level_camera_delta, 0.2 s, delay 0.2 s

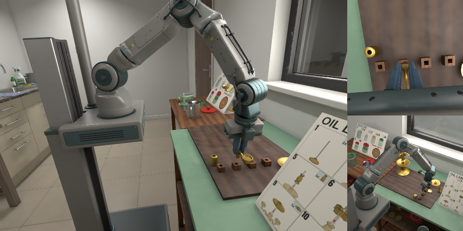R 211 335 563, -2 98 22, 99 0 12, 13. Base. Camera 422, -2 32 95, 100 6 0

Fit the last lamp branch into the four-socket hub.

R537415566500483500487 B500500500
